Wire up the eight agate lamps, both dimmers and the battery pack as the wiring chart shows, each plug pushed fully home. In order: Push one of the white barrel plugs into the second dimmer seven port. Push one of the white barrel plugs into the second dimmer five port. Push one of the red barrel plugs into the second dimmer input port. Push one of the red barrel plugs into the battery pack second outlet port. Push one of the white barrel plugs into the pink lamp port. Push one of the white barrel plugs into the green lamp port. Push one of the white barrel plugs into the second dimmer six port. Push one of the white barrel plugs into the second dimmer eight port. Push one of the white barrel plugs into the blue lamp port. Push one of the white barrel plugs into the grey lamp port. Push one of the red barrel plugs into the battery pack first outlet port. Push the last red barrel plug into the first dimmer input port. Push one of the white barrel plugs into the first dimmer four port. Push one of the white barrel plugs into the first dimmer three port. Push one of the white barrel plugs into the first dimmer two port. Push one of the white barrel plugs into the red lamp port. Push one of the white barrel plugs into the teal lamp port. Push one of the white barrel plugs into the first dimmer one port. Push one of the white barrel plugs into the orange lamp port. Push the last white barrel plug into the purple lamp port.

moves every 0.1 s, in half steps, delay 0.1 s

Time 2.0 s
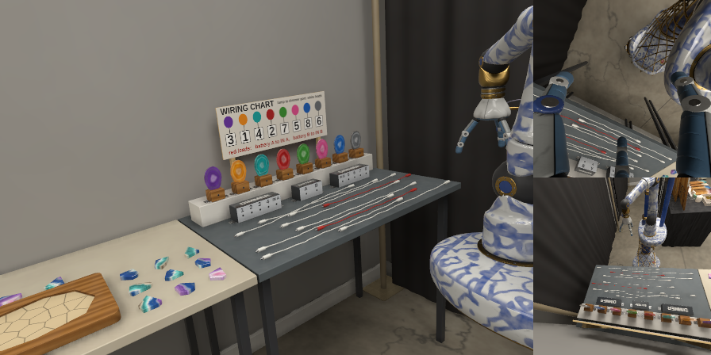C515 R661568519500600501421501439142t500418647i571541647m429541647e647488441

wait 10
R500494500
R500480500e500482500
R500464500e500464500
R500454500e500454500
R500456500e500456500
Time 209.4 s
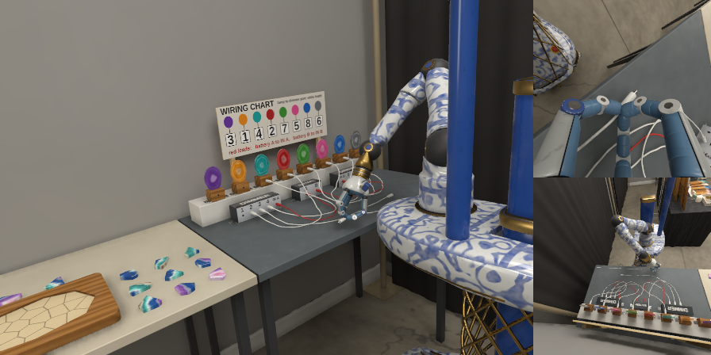C515 R554621541454583469418473550001t500491633i506503630m493507633e641511563

R443432514501538502500t500512492i490494492m515489487
R420436514501548502500t500512491i489494491m516488486
R405446515499556503500t500513490i489493490m516488484
R397454517502558504500i488493490m517487484
R400466519502552504500t500514489i487492489m517487483
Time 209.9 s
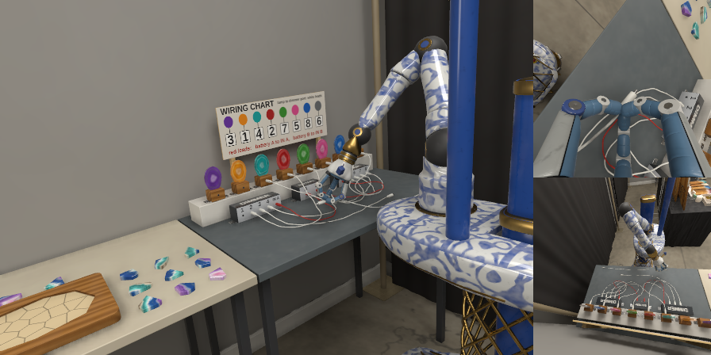C515 R537604545445583489442472576001t500492633i505503630m493507634e627493549

R410478517502546504500i487492488m518486482
R421486516502542504500
R427492515504538503500t500515488i486491487m519486480
R431500513504536503500
R432506515504536503500t500516487i485491486m520485479
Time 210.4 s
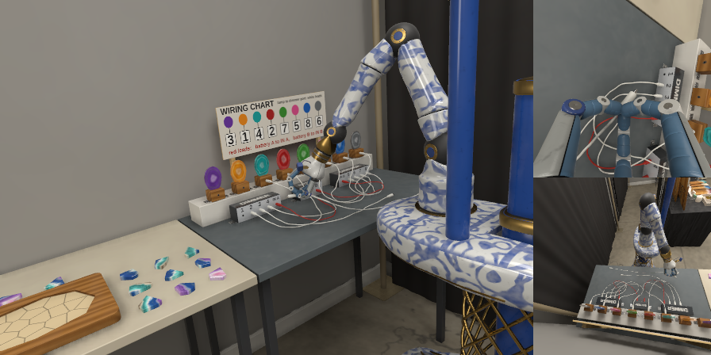C515 R514599550443582512478471593000t500492633i505503630m493507634e599485530

R430512516504538503500t500517487i484490485m521485478
R426522518503542501500
R422530518503544501500t500517486i483490483m522484476
R415540521505548502500t500518485i482489482m523483475
R404548526505552502500
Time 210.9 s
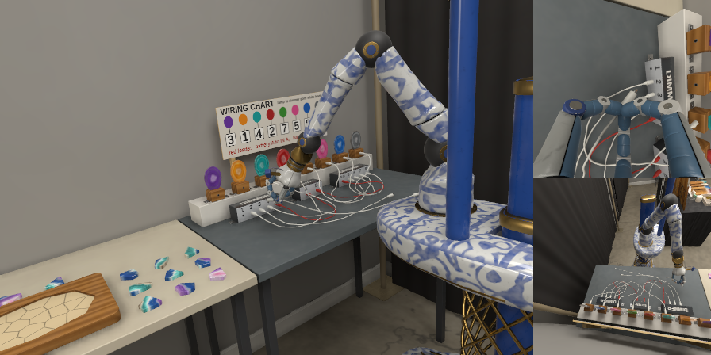C515 R495604554450581530512472595000t500493633i505504630m493508634e573491510

R406552530506550504500t500519484i481488481m524483473
R422554536506544504500
R448554540506536504500
R467554543505526502500
R482542536503516501500
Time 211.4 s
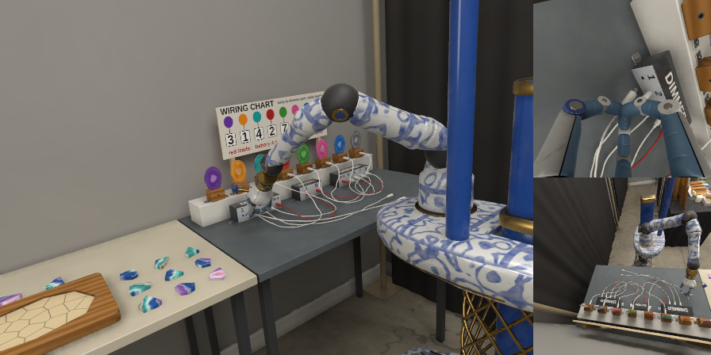C515 R475617563465580549549471582000t500493633i505504630m494508634e545523484

R492528524503510501500
R498514514503506501500
Rt500516487i484490485m520484478
R499502503t500515489i486491488m518485481
R501502502
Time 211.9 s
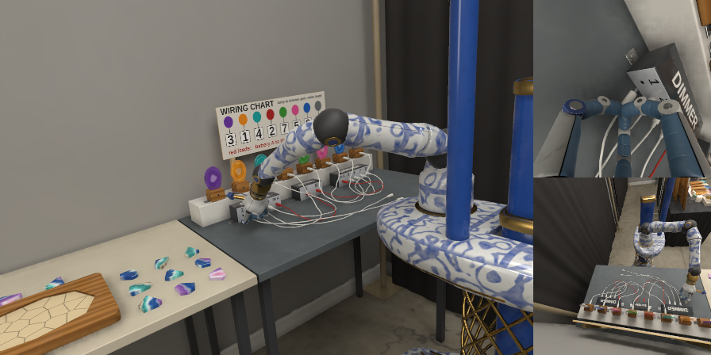C515 R472624568470579553557470577000t500492633i505504630m494508634e540535484

Ri486491487
hold
hold
R498500501500502500500
R494500505501506502500
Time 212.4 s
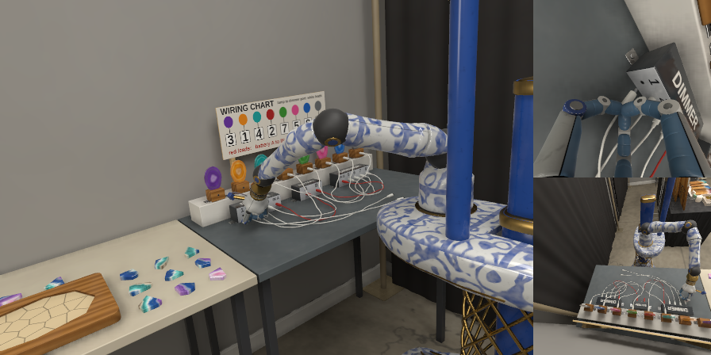C515 R472625569470579554557470577000t500493634i505504631m494508635e540535484

R492500511
R491500513
R492500515
R493500512
R493500512
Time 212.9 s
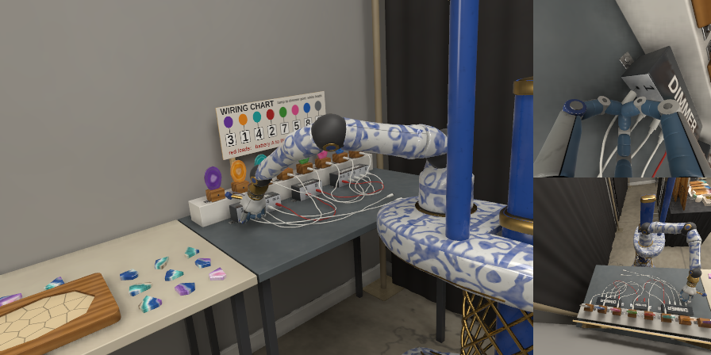C515 R470625572470578555559470575000t500493634i505504631m494508635e539538485

R493500512
R494500514t500517486i484490484m521484477
R494500514t500518485i482489482m523483475
R493500517t500520483i480488480m525482472
R493500517
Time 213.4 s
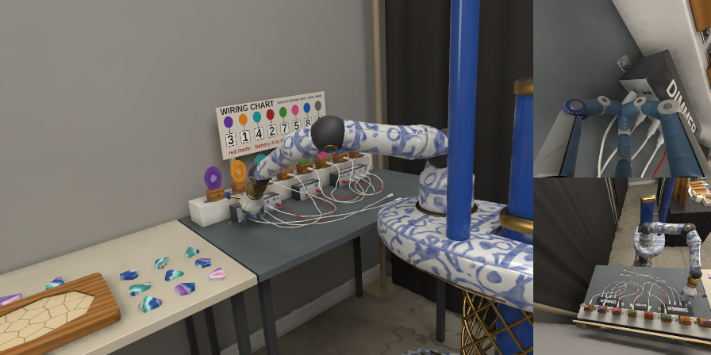C515 R469625573470579554559470575000t500492633i505504630m493508635e538539487

R494500514
hold
hold
R497500508t500519483i481488480m524483472
R500500504t500509490i490493489m514488483
R504500498t500492497i507503499m496499494
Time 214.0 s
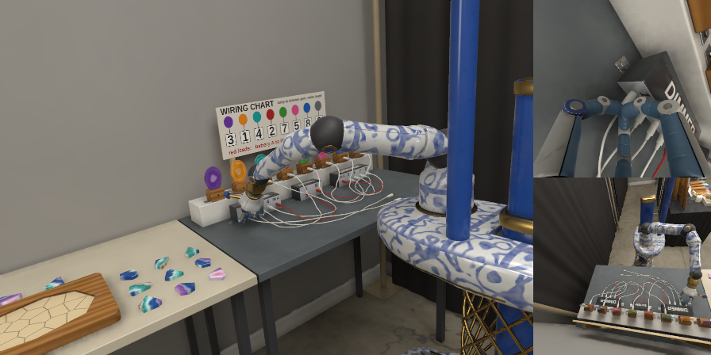C515 R468625574470578554559470575000t500492633i505504631m493508635e538540488

R509496491t500482499i519510502m483506498
R517480476500502500500t500479502i519512504m480508500
R524458466500506500500t500485502
R531438463500518500500t500495500m494504501
R544426467499530498500i502501500m499501500
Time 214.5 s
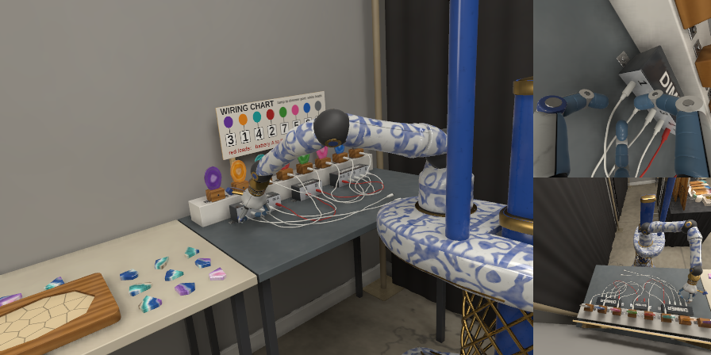C515 R472619569472578555561470573041t500471633i524514633m475514632e540535483

R575434481497538499500
R608452499497544499500
R626468512497546499500
R630476517499544498500
R631482519499544498500e515496471
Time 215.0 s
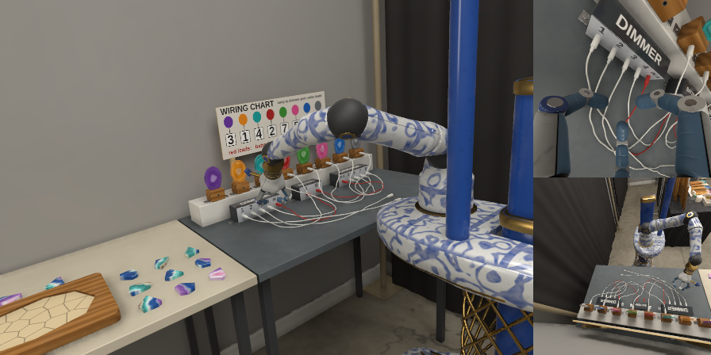C515 R497606567491580560583472549041t500471632i525514633m475514632e547528468

R631482519497544499500e510498480
R631484519497546499500
R632488521497544499500
R632492521499544498500
R634494520499544498500
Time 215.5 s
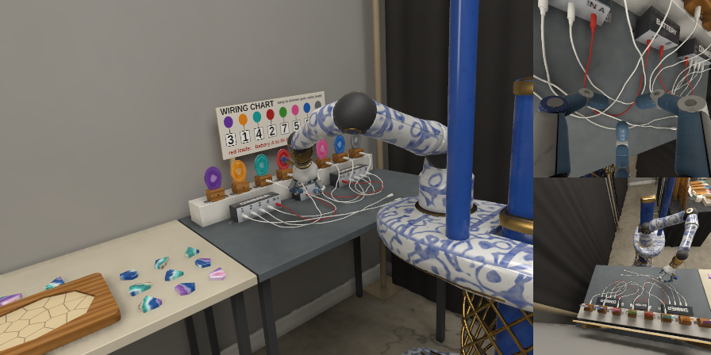C515 R532602572513581557595474515041t500471632i525514633m475514632e551525464

R634498520496544497500
R635500521496544497500
R633504522497544499500
R632506521497544499500
R632508521497544499500
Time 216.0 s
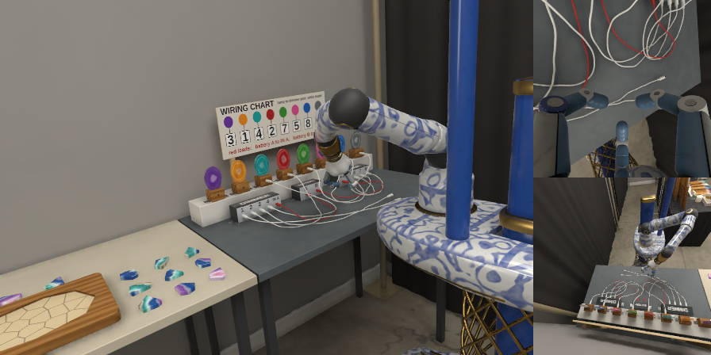C515 R567603577534582546594474479041t500471632i525514633m475514632e549523471

R632512521499544498500
R631518519499544498500
R623524516497542499500
R591534509497532499500
R557538503499520498500
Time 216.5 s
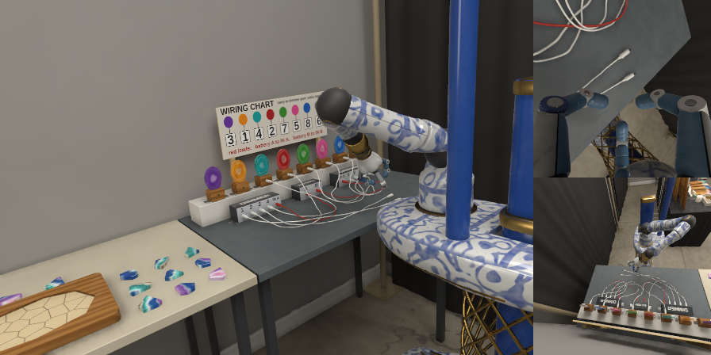C515 R601607582548583528579473446041t500471632i525514633m475514632e544523492

R529528499501510497500
R513516498500504500500
hold
R500502500
hold
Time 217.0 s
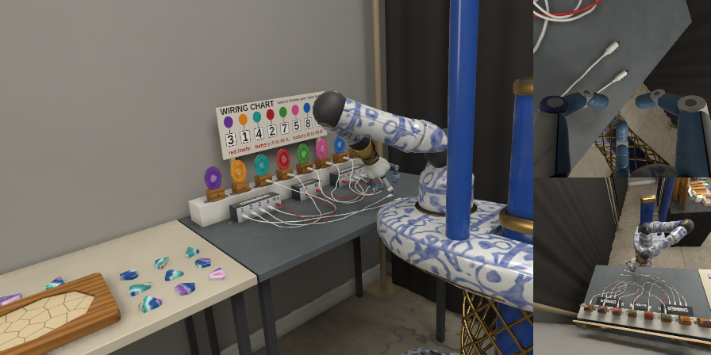C515 R606613581550583524575472441041t500471632i525514633m475514632e542525500

hold
R506508508500502500500t500504500i498499500m502499500
R512518516t500509500i493496500m507496500
R518526523500502500500t500512500i490494500m510494500
R521530525t500500499i498499499m502499499
R522534527502502499500t500505496i490495493m509495494
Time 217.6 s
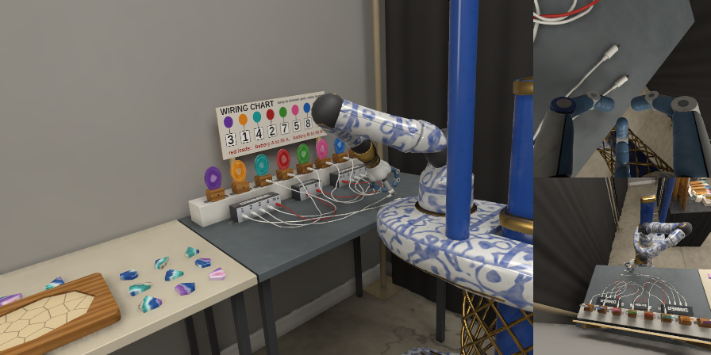C515 R609617585551583524574472439024t500481632i518510633m482510633e542527506

R522534527t500501500i497498500m503498500
R519534520500502500500e500520542
R513532514t500502502m500500503
R508528507t500504498i494497497m506497497
R504524505t500511493i485491489m515491489
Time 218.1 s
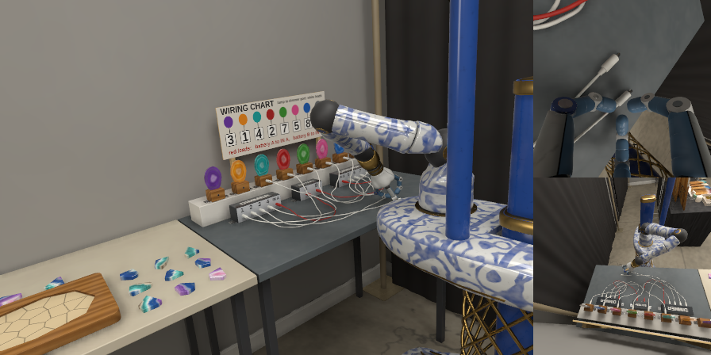C515 R614626590551583523573471438017t500483632i514508632m486508632e542532518

R504518503t500501500i498499499m502499499
R501512502t500497503i506503504m494503504
R500506500m493505506
Rm495503504
Rt500499501m495502504
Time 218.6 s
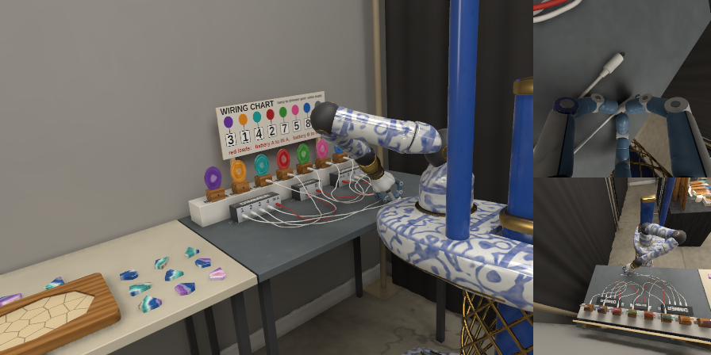C515 R614630591551583523573472438013t500485632i513507632m489507631e542533521

Rm498501501
R500502500t500503501i498499501m502499501
R502506499t500505500i496498500m504497500
R503510496t500505500
R503512496t500504500i495498500m504497500
R503514496t500499500i499500500m504497500
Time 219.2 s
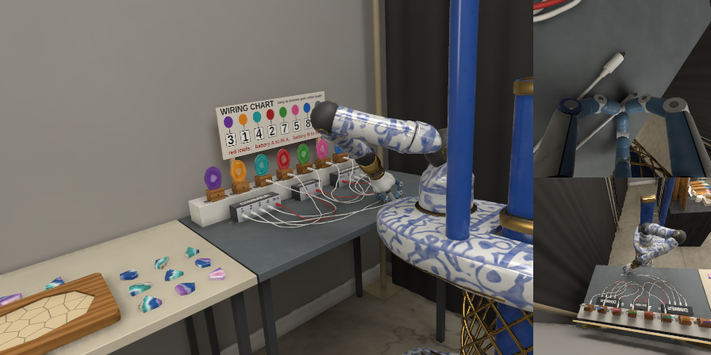C515 R614630591551583523574472438009t500488632i512507633m490507632e543533521

Rt500502498i495497497m503497497
Rt500503498m503497497
Rm503497497
R502512499
R502506499499500498500
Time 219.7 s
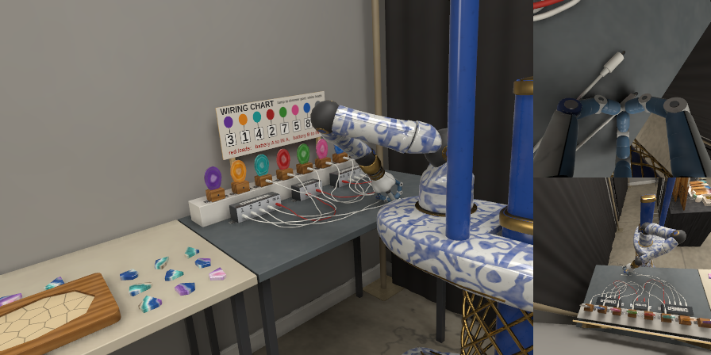C515 R614630591550583523574473438007t500489632i512506632m492507632e543533521

R504498498
R502490499
R500480500
R496470497t500504498m505496497
R494468496t500505497i498499500m505495496
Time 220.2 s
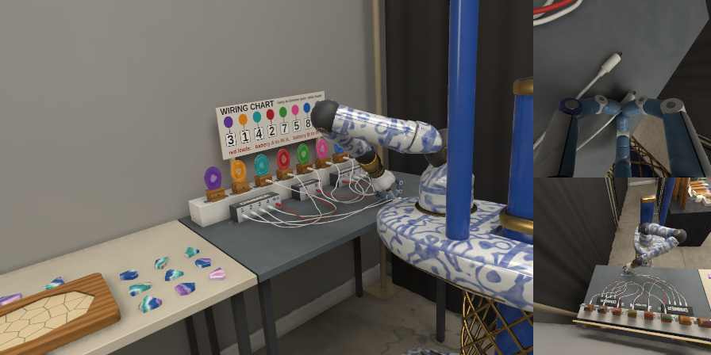C515 R614627590551583523573472438004t500489632i508504630m492506632e543532520

R496478497i497499499m506495495
Rt500506496i495497497m507494494
R500500500
Rt500506496i494497496m508494493
Rt500507496m509493493
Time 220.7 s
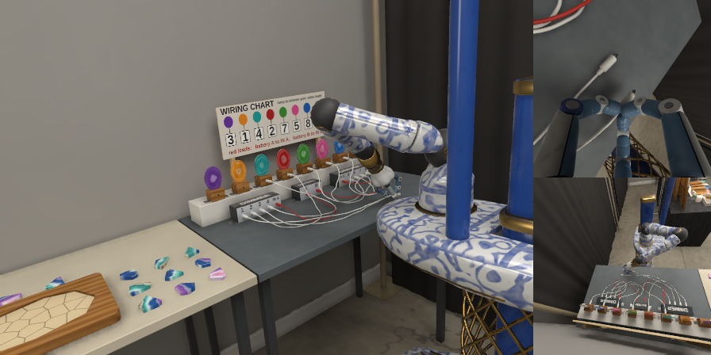C515 R613624590551583523573472438001t500490632i506503629m492506632e543530517

R500498500i494497496
R495484498500496500500t500508495i493497496m510492492
R486466498500492500500t500509495i492496495m511491491
R472446498502486499500t500509494i492495494m512491490
R459430498504478498500t500510493i491495493m513490489
